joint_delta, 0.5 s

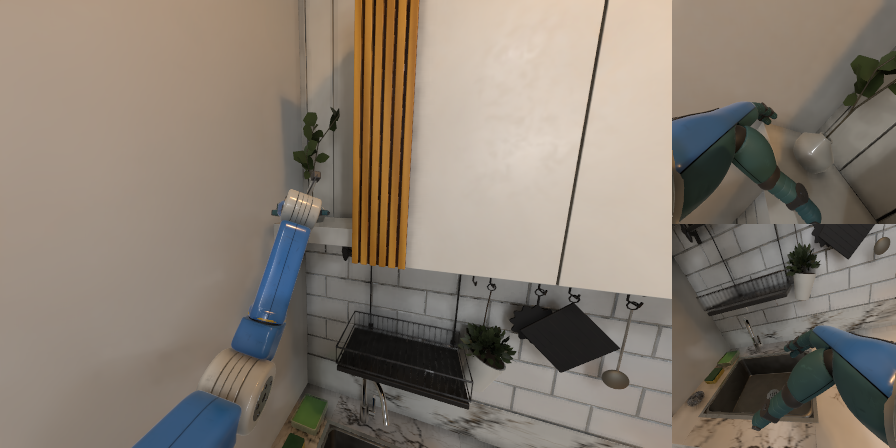R joints -30 23 -2 126 -122 38 -154, 399 -182 1143, 25 80 -55, 96 -30 0, 96, tips 15 -12 123, 21 106 124, 4 106 125. L joints 72 19 6 82 -23 -82 103, 777 283 1701, 96 -14 -23, -14 -99 0, 96, tips 15 29 113, 21 -124 112, 4 -125 113. Torso joints 931. Base. Head 14 10. Camera 143 22 1779, 95 25 -17, 25 -97 0

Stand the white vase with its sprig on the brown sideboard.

R500500500501501500500500 L569527507254533686532500t500496503i500510507m500508506 B500500500
